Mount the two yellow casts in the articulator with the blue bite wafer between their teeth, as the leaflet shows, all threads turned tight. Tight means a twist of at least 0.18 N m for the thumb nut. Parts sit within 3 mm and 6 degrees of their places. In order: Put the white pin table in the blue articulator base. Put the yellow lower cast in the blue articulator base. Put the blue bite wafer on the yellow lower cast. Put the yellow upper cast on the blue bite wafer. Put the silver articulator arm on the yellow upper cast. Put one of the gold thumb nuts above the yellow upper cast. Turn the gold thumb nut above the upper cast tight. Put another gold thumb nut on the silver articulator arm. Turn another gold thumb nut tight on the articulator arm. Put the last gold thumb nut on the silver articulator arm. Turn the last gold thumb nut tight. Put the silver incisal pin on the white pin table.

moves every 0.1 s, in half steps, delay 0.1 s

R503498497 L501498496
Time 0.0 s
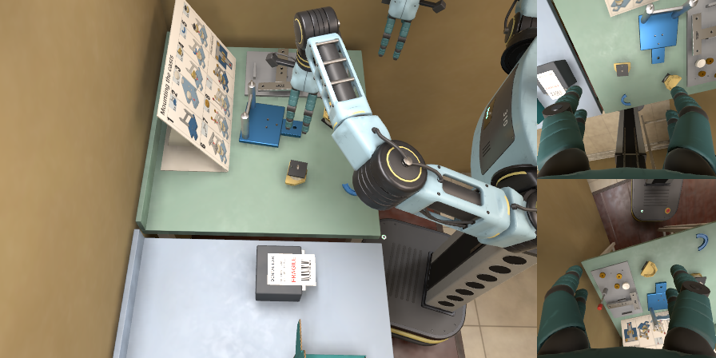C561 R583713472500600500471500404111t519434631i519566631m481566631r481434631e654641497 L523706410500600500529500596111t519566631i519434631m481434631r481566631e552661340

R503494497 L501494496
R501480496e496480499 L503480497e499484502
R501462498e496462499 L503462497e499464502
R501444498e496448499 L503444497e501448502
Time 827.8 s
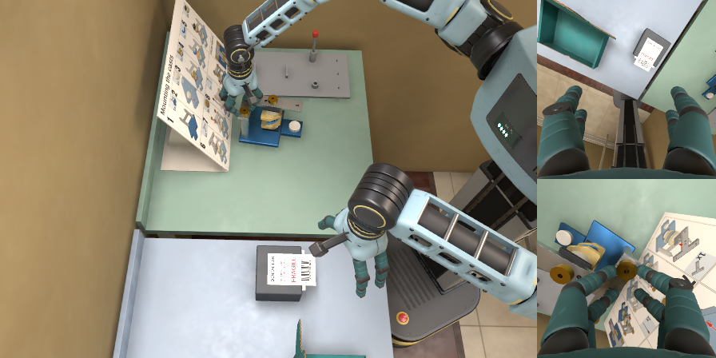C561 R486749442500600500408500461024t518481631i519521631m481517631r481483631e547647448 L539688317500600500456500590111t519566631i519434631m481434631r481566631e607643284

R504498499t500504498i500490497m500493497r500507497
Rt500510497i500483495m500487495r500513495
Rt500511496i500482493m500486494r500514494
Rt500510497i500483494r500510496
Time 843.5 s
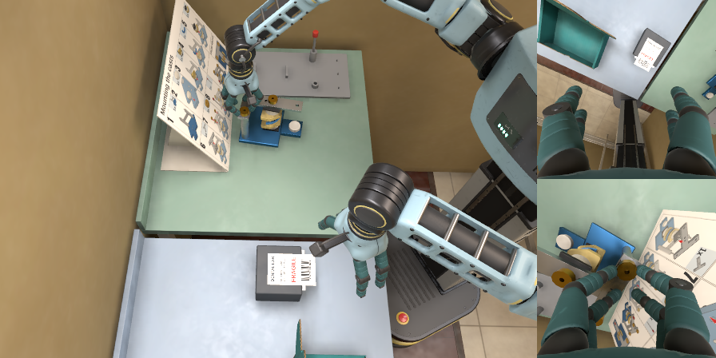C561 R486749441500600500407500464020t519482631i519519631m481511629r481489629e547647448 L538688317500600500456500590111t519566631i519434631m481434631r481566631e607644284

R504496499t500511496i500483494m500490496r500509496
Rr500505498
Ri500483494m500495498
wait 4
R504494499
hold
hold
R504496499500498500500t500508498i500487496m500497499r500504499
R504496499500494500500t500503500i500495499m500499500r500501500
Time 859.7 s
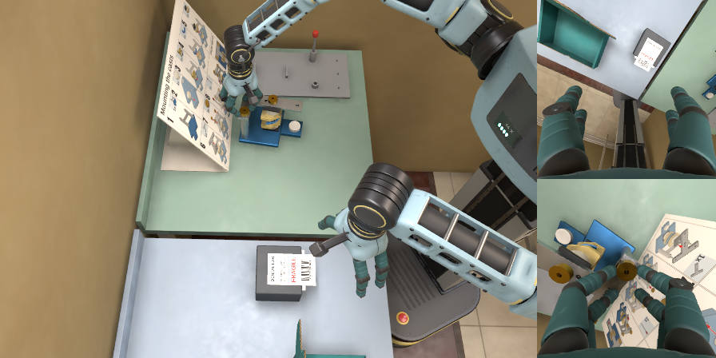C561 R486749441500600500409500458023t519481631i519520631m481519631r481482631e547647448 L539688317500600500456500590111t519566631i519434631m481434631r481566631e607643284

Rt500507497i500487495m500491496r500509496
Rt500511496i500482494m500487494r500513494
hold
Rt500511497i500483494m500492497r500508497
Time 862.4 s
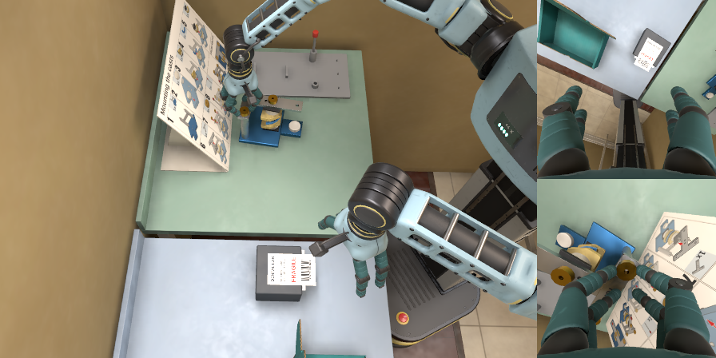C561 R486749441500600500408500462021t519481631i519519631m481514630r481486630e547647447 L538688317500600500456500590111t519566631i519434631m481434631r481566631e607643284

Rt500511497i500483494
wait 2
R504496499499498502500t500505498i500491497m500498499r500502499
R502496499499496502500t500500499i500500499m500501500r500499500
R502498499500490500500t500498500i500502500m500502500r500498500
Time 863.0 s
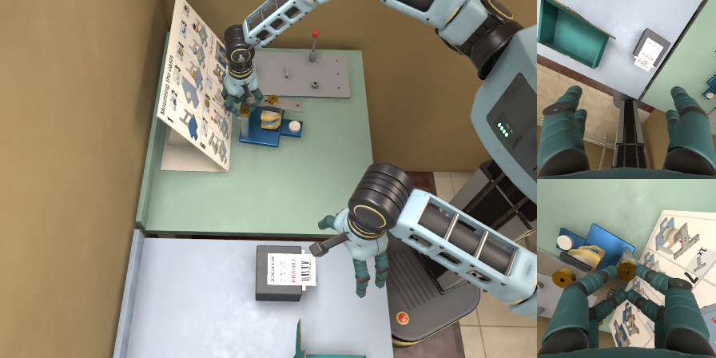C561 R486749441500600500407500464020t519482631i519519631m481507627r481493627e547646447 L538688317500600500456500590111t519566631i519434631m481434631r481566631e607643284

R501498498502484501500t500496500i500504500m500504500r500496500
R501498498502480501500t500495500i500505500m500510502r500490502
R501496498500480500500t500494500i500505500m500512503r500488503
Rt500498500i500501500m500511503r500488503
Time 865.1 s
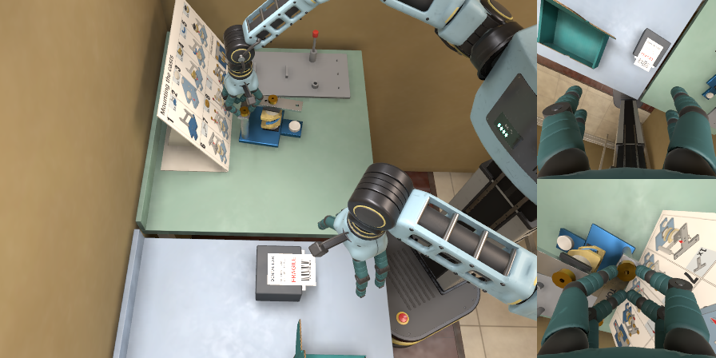C561 R486749441500600500407500464020t519483630i519519631m481507627r481494627e547647448 L539688317500600500456500590111t519566631i519434631m481434631r481566631e607643284

hold
Rt500505498i500491497m500498499r500502499
R502496499502496501500t500499500i500500499m500499500r500499500
R502496499501490502500t500498500i500502500m500502500r500498500
R501498498499482502500t500496500i500504500m500504500r500496500
R501498498500480500500t500495500i500505500m500510501r500490501
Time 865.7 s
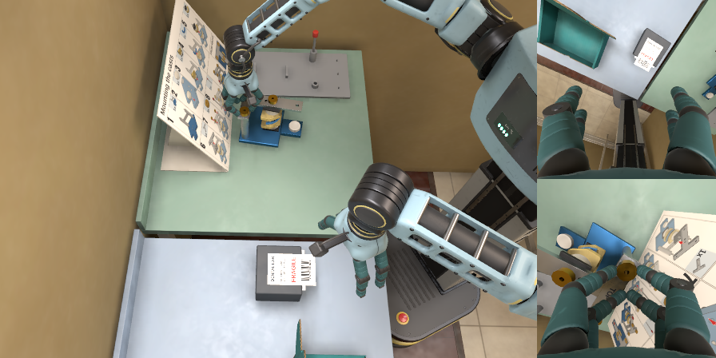C561 R486749441500600500408500461023t519481631i519521631m481507627r481492627e547647448 L539688317500600500456500590111t519566631i519434631m481434631r481566631e607643284

R501498498500480500500t500495500i500505500m500512503r500488503
Rt500498500i500502500m500512503r500488503
hold
R502496499500498500500i500499500m500506501r500495501
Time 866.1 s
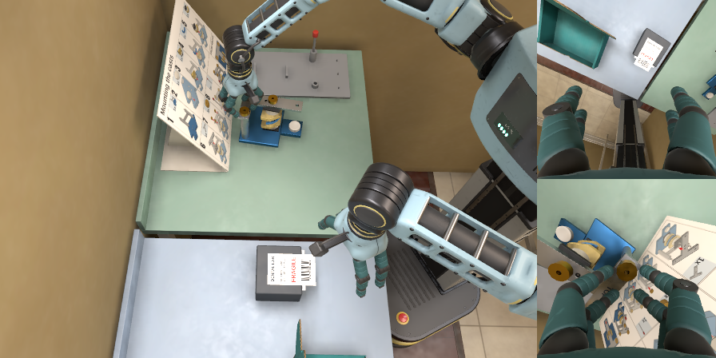C561 R486749441500600500412500452032t519476631i519525631m481520630r481480630e547647448 L538688317500600500456500590111t519566631i519434631m481434631r481566631e607643284

Rm500503501r500497501
Rm500502501
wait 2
R504498499500502500500t500509500i500490500m500495500r500504500
R504498499500508500500
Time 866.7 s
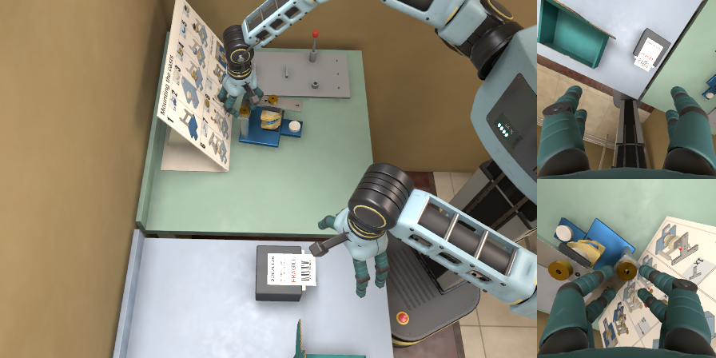C561 R485749441500600500413500452029t519478631i519523631m481523631r481477631e547647448 L539688317500600500456500590111t519566631i519434631m481434631r481566631e607643284

R506498500500516500500t500504500i500495500m500495500r500505500
R508498502500524500500t500499500i500501500m500495500r500505500
R506498500500520500500m500495500r500504500
R506498500t500502500i500495499m500498500r500502500
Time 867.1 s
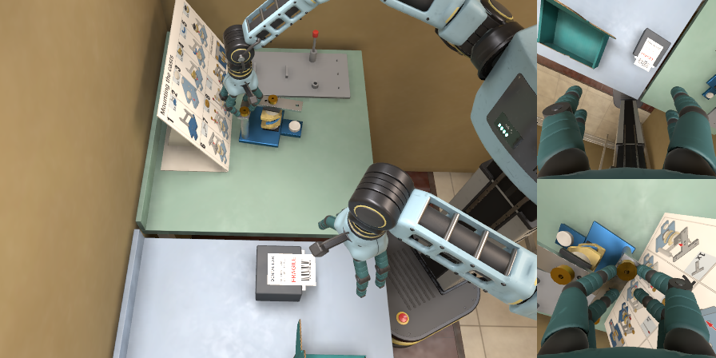C561 R486749441500600500408500460024t519480631i519521632m481517631r481482631e547647448 L539688317500600500456500590111t519566631i519434631m481434631r481566631e607643284

R504498499t500507498i500489496m500494497r500506497
Rt500511496i500483494m500489495r500512495
Rt500512496i500482493m500487494r500514494
Ri500482493
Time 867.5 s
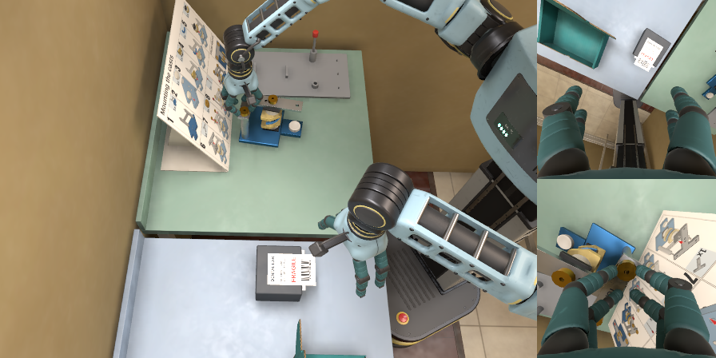C561 R486749441500600500407500463020t519482631i519519631m481510628r481490628e547647448 L538688317500600500456500590111t519566631i519434631m481434631r481566631e607643284

Rr500505498
Rm500496499
hold
Rt500508497i500486495m500497499r500503499
Rt500503499i500495498m500499499r500501499
R502498499499496502500t500499500i500501500m500501500r500499500
R502498499499490502500t500497500i500503500m500503500r500497500
R501498498500482500500t500495500i500505500m500505500r500495500
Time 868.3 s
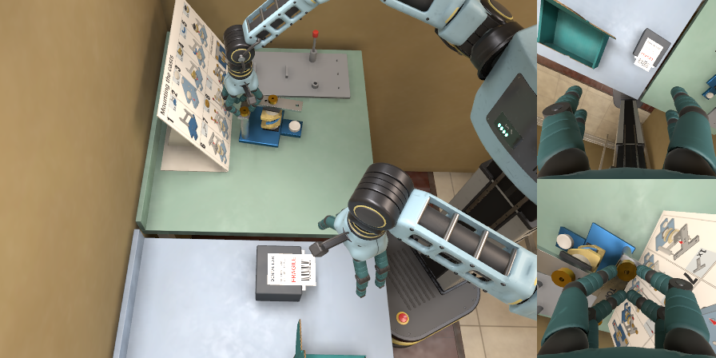C561 R486749441500600500408500461023t519481631i519520631m481508627r481492627e547647448 L539688317500600500456500590111t519566631i519434631m481434631r481566631e607643284

R501498498500480500500t500494500i500506500m500511502r500489502
R501498498500480500500t500497500i500504500m500512503r500488503
Ri500501500m500511503r500489503
Ri500499500m500508502
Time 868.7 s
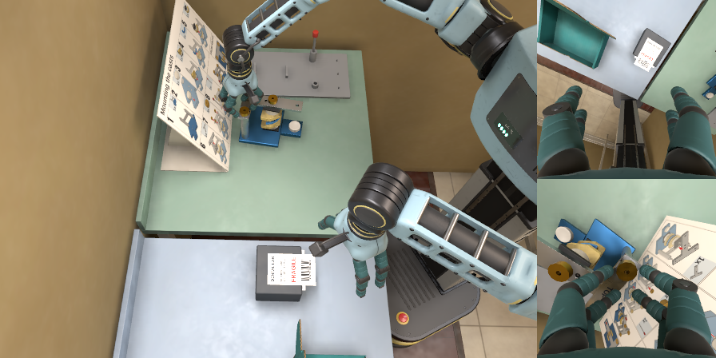C561 R485749441500600500413500452033t519476631i519525631m481517629r481483629e547648448 L538688317500600500456500590111t519566631i519434631m481434631r481566631e607643284

Rr500495501
Rm500503501r500497501
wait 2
R504496499502502501500t500504500i500495500m500496500r500504500
R504496499502506501500
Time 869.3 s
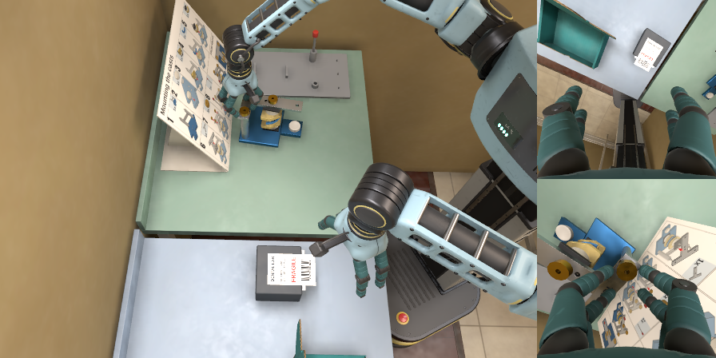C561 R485749441500600500413500451030t519477631i519524631m481523631r481477631e547648448 L538688317500600500456500590111t519566631i519434631m481434631r481566631e607643284

R506496500500516500500t500504500i500495500m500495500r500504500
R508498500500524500500t500504500i500495500m500496500r500504500
R508498500500522500500t500504500i500500499m500496500r500504500
R506498500500514500500t500499500m500496500r500504500
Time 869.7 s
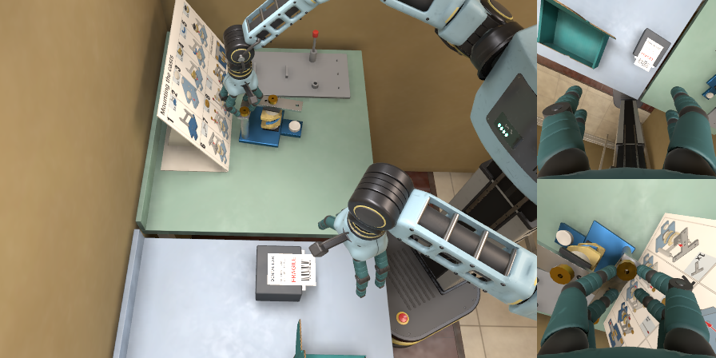C561 R486749441500600500409500459023t519481631i519520631m481518631r481481631e547647448 L538688317500600500456500590111t519566631i519434631m481434631r481566631e607643284

Rt500501500i500497499m500499500r500501500
Rt500504498i500490497m500494498r500505498
Rt500509497i500484496m500489496r500511496
Rt500511496i500482494m500486494r500514494
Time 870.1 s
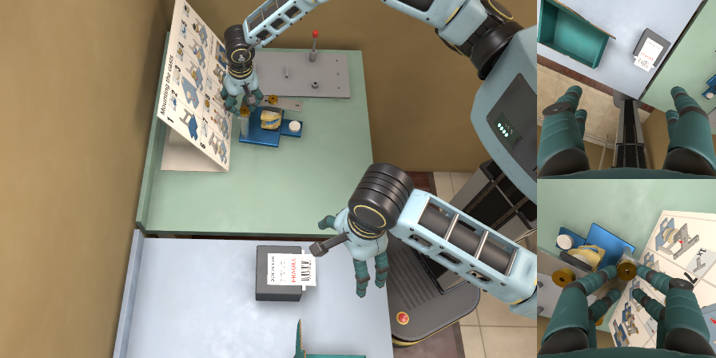C561 R486749441500600500407500463020t519482631i519519631m481512630r481487629e547647448 L538688317500600500456500590111t519566631i519434631m481434631r481566631e607643284

hold
Rt500511496i500483494r500506497
Rr500504499
Rt500508498i500487496m500497499r500503499
Rt500503500i500495499m500499500r500501500
R502496499500496500500t500499500i500501500m500501500r500499500
R502496499500488500500t500497500i500503500m500503500r500497500
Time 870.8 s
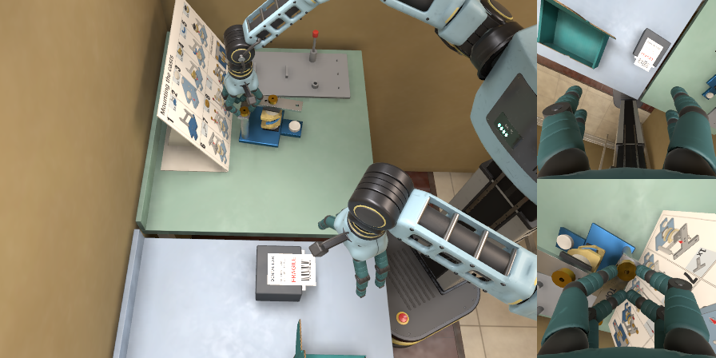C561 R486748441500600500407500463021t519481631i519519631m481507627r481493627e547647448 L539688317500600500456500590111t519566631i519434631m481434631r481566631e608643284

R501498498500482500500t500495500i500505500m500505500r500495500
R501498498500480500500
R501498498502482501500t500498500i500502500m500506501r500494501
Rm500509502r500491502
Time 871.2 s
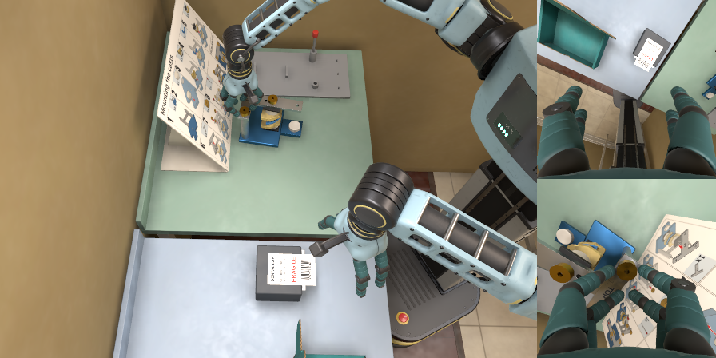C561 R486749441500600500412500453030t519477631i519524631m481511627r481488627e547647448 L539688317500600500456500590111t519566631i519434631m481434631r481566631e607643284

R502496499499494502500m500510503r500491503
Rt500499500m500509503r500492503
Rm500506502r500494502
Rm500504501
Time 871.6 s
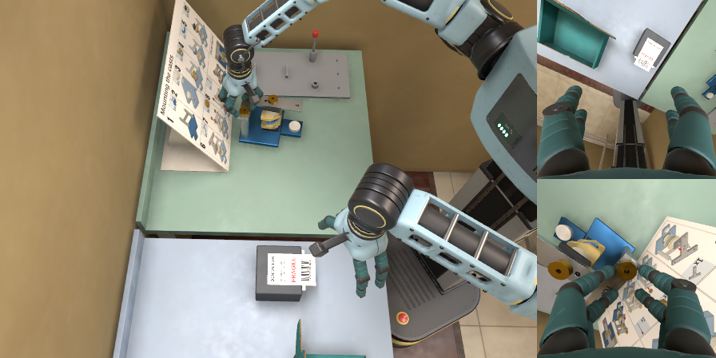C561 R485748441500600500413499451031t519477631i519524631m481521631r481479630e547647448 L539688317500600500456500590111t519566631i519434631m481434631r481566631e607643284

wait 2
R505498497502502501500t500505500i500495500m500496500r500504500
R504500499502506501500
R506500500500516500500i500495500
R508500500500524500500t500505500m500496500r500504500
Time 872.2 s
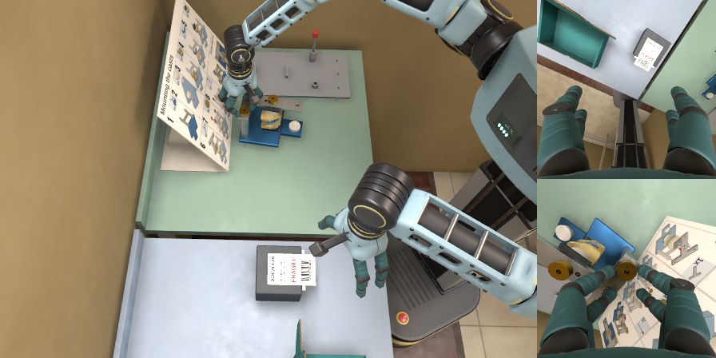C561 R485749441499600500412500453024t519480631i519521631m481520631r481480631e547647448 L539688317500600500456500590111t519566631i519434631m481434631r481566631e607643284

R508498500500522500500t500499500i500500499m500496500r500504500
R506498500500514500500t500499500m500496500r500504500
R504498499500508500500t500503499i500492498m500496499r500504499
Rt500509498i500486496m500491497r500509497
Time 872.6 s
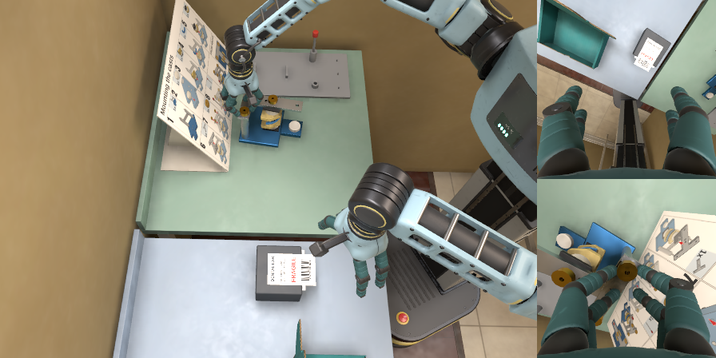C561 R486749441500600500407500463024t519480631i519521631m481516631r481484631e547646447 L539688317500600500456500590111t519566631i519434631m481434631r481566631e607643284

Rt500512496i500481494m500487494r500513494
hold
Rt500512496i500481493m500492496r500508496
Rt500511496m500495498r500505498
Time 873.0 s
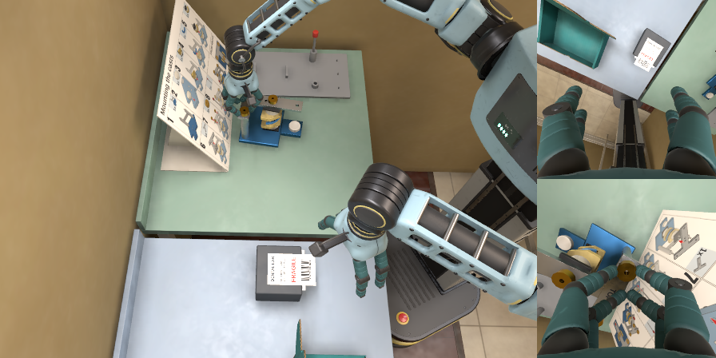C561 R486749441500600500407500464019t519483631i519519631m481506627r481494627e547646447 L538688317500600500456500590111t519566631i519434631m481434631r481566631e607643284

hold
Rt500508497i500486495m500497499r500503499
R502496501500498500500t500503500i500495499m500499500r500501500
R502496501500494500500t500499500i500501500m500501500r500499500
R502496499500488500500t500497500i500503500m500503500r500497500
R501498498500482500500t500495500i500505500m500505500r500495500
R501498498500482500500t500494500i500506500m500511502r500489502
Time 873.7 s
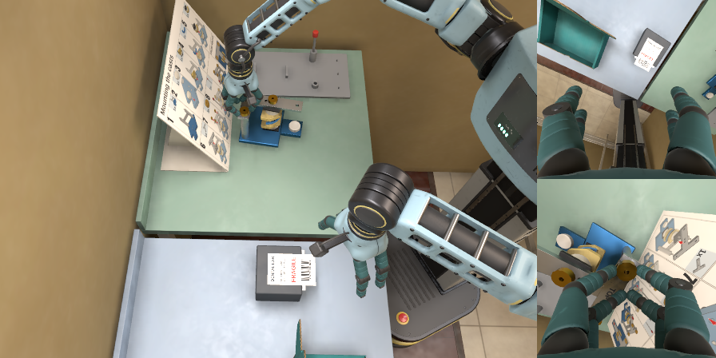C561 R486749441500600500408500460024t519480631i519521631m481508627r481492627e547647448 L539688317500600500456500590111t519566631i519434631m481434631r481566631e607643284

R501498498500482500500t500497500i500503500m500512503r500488503
Ri500501500m500511503r500489503
Ri500499500r500492502
Rm500505501
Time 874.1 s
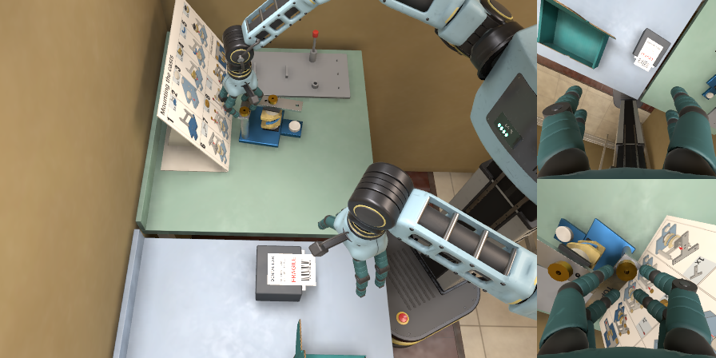C561 R485749441500600500412500452032t519476631i519525631m481519630r481481630e547647448 L538688317500600500456500590111t519566631i519434631m481434631r481566631e607643284

Rm500503501r500497501
hold
hold
R504498499500502500500t500505500i500495500m500496500r500504500
R504498499500506500500m500495500
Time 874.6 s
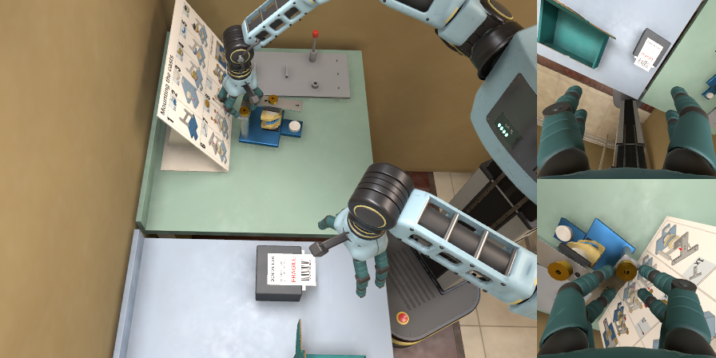C561 R485749441500600500413500452031t519476631i519524631m481524631r481477631e547647448 L539688317500600500456500590111t519566631i519434631m481434631r481566631e607643284

R506496500500516500500t500505500i500495500r500505500
R508496500500524500500t500505500i500494500m500495500r500504500
R508496500500522500500t499500500i500499500m500495500r500504500
R506498500500514500500t500501500i500498499m500499500r500501500
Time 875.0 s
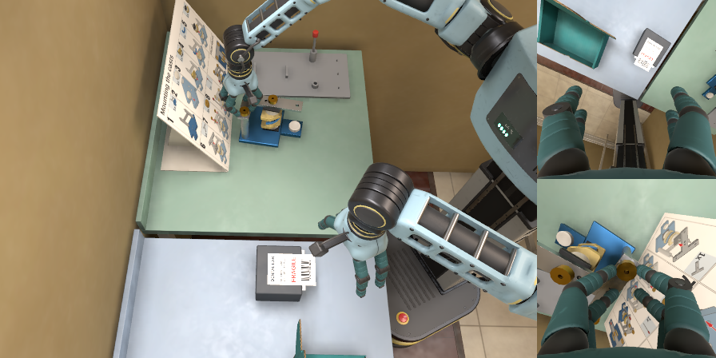C561 R486749441500600500408500462022t519481632i519520632m481517631r481482631e547647447 L539688317500600500456500590111t519566631i519434631m481434631r481566631e607643284

Rt500505498i500491497m500495498r500506498
Rt500509497i500485495m500490496r500511496
Rt500512496i500482493m500486494r500514494
Rt500511496
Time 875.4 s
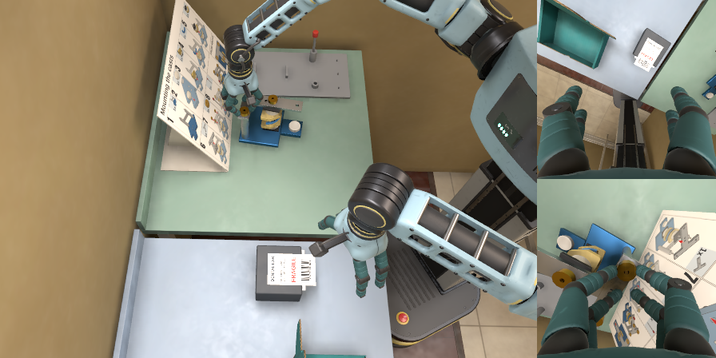C561 R486749441500600500407500464020t519482631i519519631m481509628r481491628e547647447 L538688317500600500456500590111t519566631i519434631m481434631r481566631e607643284

Rt500512496i500482493r500507497
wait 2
R504496499500498500500t500506498i500491497m500498499r500502499
R502496499500496500500t500499500i500499500m500499500r500499500
R502498499500488500500t500498500i500502500m500502500r500498500
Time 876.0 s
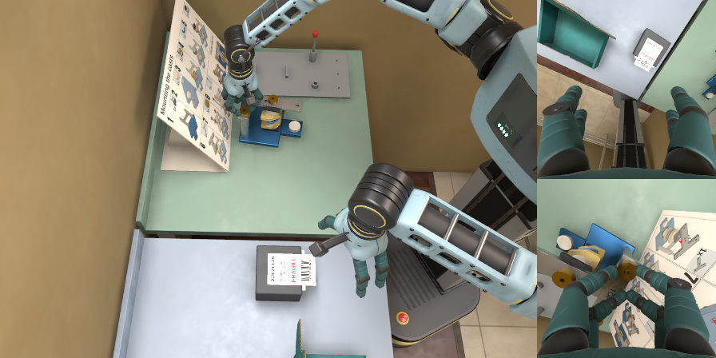C561 R486749441500600500407500463021t519482631i519519631m481507627r481493627e547647447 L538688317500600500456500590111t519566631i519434631m481434631r481566631e607643284

R501498498501484502500t500496500i500504500m500504500r500496500
R501498498501480502500t500495500i500506500m500510502r500491502
R501496498500482500500t500495500m500512503r500488503
R502498499500488500500t500498500i500502499m500512503r500489503
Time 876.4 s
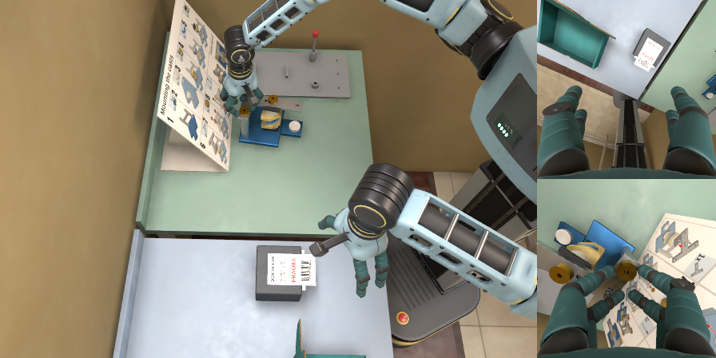C561 R486749441500600500411500454031t519477631i519524632m481514628r481486628e547647447 L539688317500600500456500590111t519566631i519434631m481434631r481566631e607643284

R502498499500494500500m500509502r500491502
Ri500499500r500494502
Rm500503501
Rm500502501
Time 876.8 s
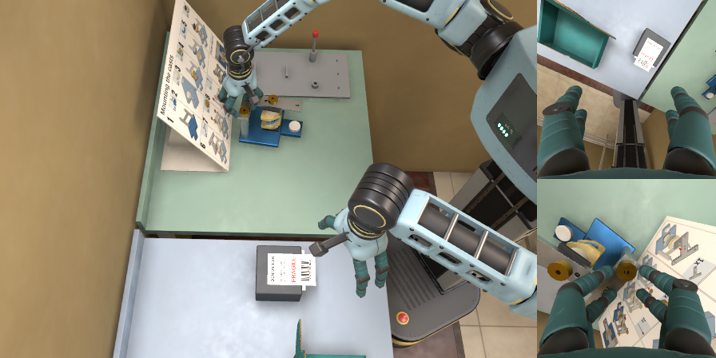C561 R485749441500600500413500451031t519476631i519524631m481523631r481477631e547647448 L539688317500600500456500590111t519566631i519434631m481434631r481566631e607643284

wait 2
R504496501500502500500t500505500i500494500m500495500r500505500
R506496502500508500500m500495500
R506496502500516500500t500505500m500495500r500505500e499504502
R508498500500524500500t500505500m500495500r500505500
R508498500500522500500t500499500i500499499m500495500r500505500
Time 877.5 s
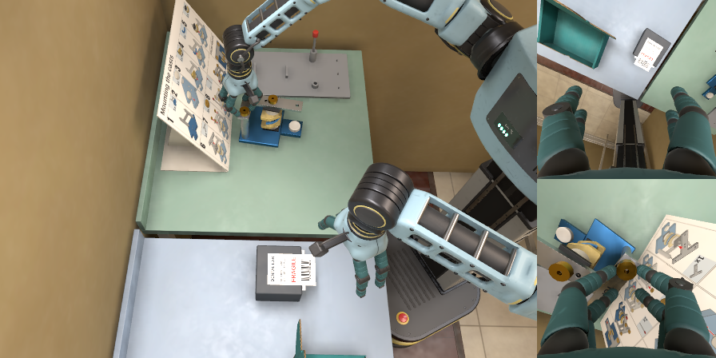C561 R486748441500600500411500455024t519480631i519520632m481519631r481481631e547647448 L538688317500600500456500590111t519566631i519434631m481434631r481566631e607643284

R506498500500514500500t500504498i500492497m500495498r500506498
Rt500507497i500486495m500490496r500510496
R504498499500502500500t500511496i500481493m500487494r500513494
Ri500483494
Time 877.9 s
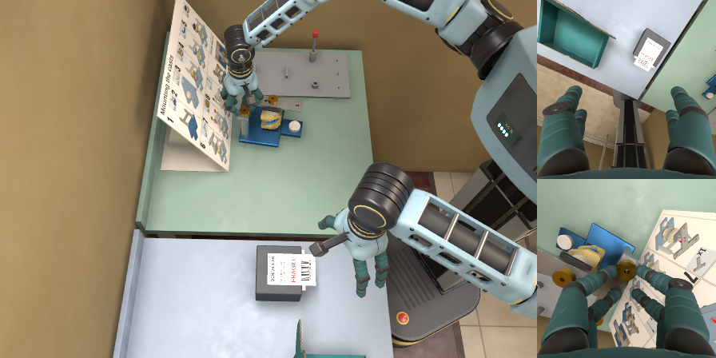C561 R486749441500600500407500464021t519482630i519519631m481513630r481487630e547647448 L538688317500600500456500590111t519566631i519434631m481434631r481566631e607643284

Rt500511497i500483494r500508497
Rr500505498
hold
Ri500482493
Rt500507498i500486496m500497499r500503499
R502498499500498500500t500502500i500495499m500499500r500501500
R502498499500496500500t500499500i500501500m500501500r500499500
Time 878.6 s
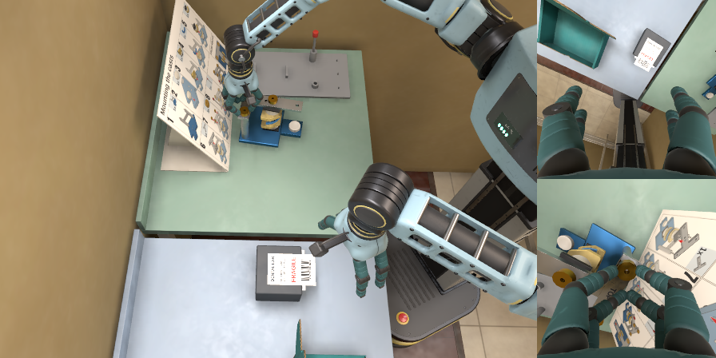C561 R486749441500600500407500464020t519482631i519519631m481507627r481494627e547647448 L538688317500600500456500590111t519566631i519434631m481434631r481566631e608643284

R502498499500490500500t500497500i500503500m500503500r500497500
R501498498500484500500t500495499i500505499m500505500r500495500
R501498498500480500500t500494500i500506500m500511502r500488502
R501498498500480500500t500497500i500504500m500512503r500487503
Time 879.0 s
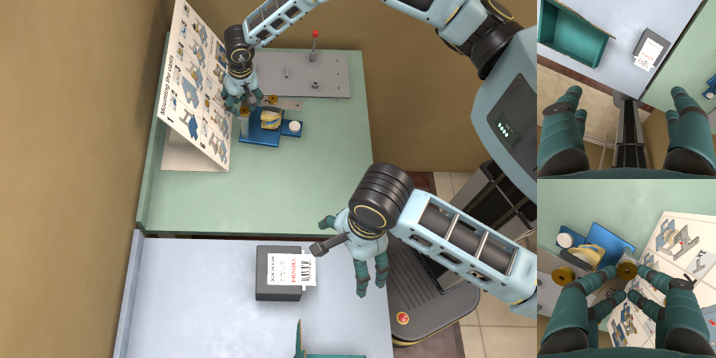C561 R486749441500600500409500458027t519478631i519522631m481510627r481490628e547647448 L539688317500600500456500590111t519566631i519434631m481434631r481566631e607643284

Ri500501500m500511503r500489503
R502496499i500499500r500493502
Rm500504501r500496501
Rm500503501
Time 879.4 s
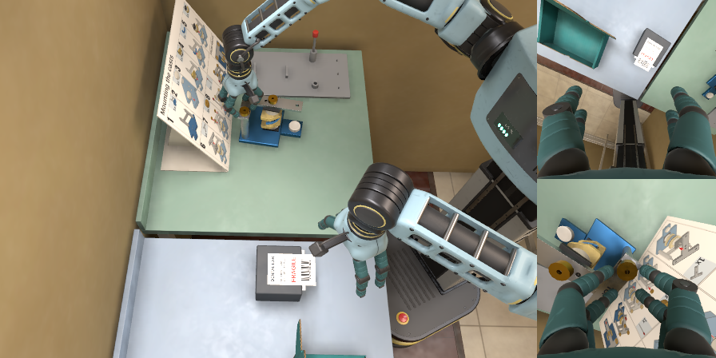C561 R486749441501600500412500452032t519476631i519525631m481521630r481479630e547648448 L539688317500600500456500590111t519566631i519434631m481434631r481566631e607643284

Rr500498500
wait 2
R504498499501502502500t500504500i500495500m500495500r500504500
R504498499501506502500
R506498500500516500500t500504500i500495500
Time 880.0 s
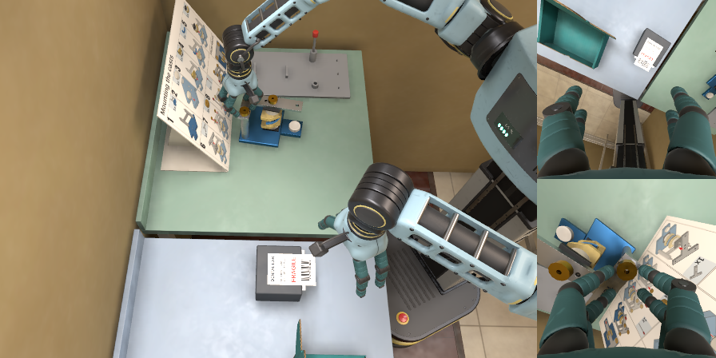C561 R485749441500600500412500452028t519478631i519522631m481522631r481478631e547647448 L538688317500600500456500590111t519566631i519434631m481434631r481566631e607643284

R508498500500524500500t500504500i500495500m500495500r500504500
R508498500500520500500t500504500i500499500m500495500r500504500
Rt500499500r500504500
Rt500501500i500496499m500498500r500501500
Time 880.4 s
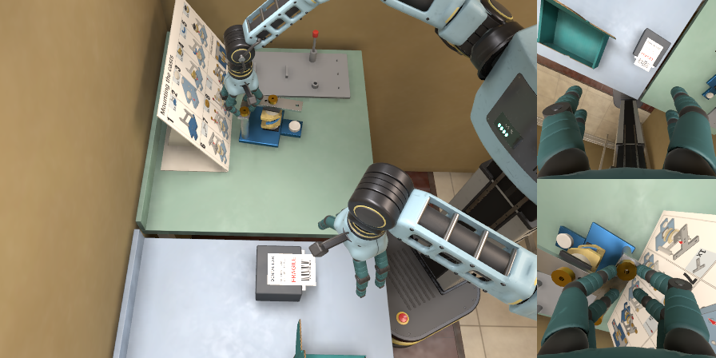C561 R486749441500600500407500463023t519481631i519521632m481516631r481483631e547646448 L539688317500600500456500590111t519566631i519434631m481434631r481566631e607643284

Rt500505498i500488496m500493497r500506497
Rt500510497i500483494m500488495r500512495
Rt500511496i500482493m500487494r500514495
Rt500511496i500482493
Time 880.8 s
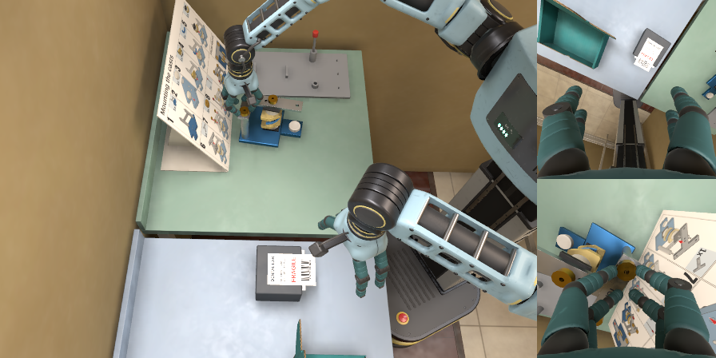C561 R486749441500600500407500463020t519482631i519519631m481506627r481492627e547647448 L538688317500600500456500590111t519566631i519434631m481434631r481566631e607643284

hold
Rm500495498
Rt500505498i500491497m500497499r500502499
R502498499500498500500t500499500i500499500m500500499r500500499
R502498499500492500500t500498500i500502500m500502500r500498500
R502498499500486500500t500496500i500504500m500504500r500496500
